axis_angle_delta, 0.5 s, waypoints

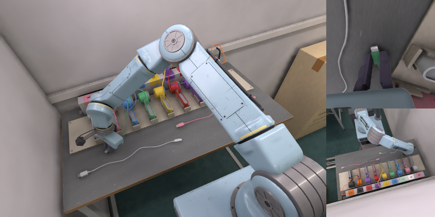R 473 375 17, -14 21 -97, 85 53 0, 15. Base. Camera 18 260 640, 65 -19 -73, -36 -93 -8

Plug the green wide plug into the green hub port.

position: -4.0 -0.4 0.6; rotation: 0.00 -0.01 -1.00 8.1; gripper: 1.1
base: 0.0 0.1 0.0
